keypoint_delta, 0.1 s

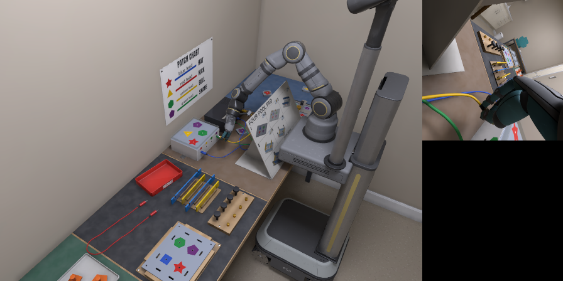R 60 1010 1219, -31 95 0, -22 -7 -97, 4, tips 13 26 104, 20 42 106, 1 43 104. Base. Camera 1093, 0 64 77, 100 1 0

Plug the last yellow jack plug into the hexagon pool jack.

R500512491487495499490497507t502523491i496487494m503491495
